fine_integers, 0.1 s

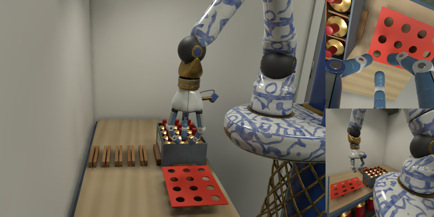R 406 158 160, 1 0 -100, 20 98 0, 28, tips 0 -22 147, 19 11 147, -19 11 146. Base. Camera 583 880 485, -14 -94 -31, -99 14 4
40583,15807,16041,3091,31165,-33,2751,0,-2168,14655,1927,1055,14670,-1882,1063,14642,0,0,0

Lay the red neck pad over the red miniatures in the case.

39538,19911,15910,850,31391,-22,2807,0,-2150,14650,1966,1091,14677,-1912,1064,14636,-4,-4,0
